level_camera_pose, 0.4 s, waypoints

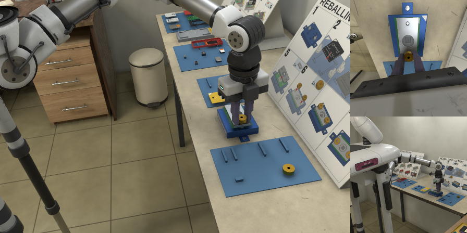R 122 522 650, 0 100 -1, 94 0 35, 24. Base. Camera 574, -6 61 79, 100 9 0
R531631413500600499594500535024 B500500500

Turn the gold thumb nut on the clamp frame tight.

R531631413500600499599500515014
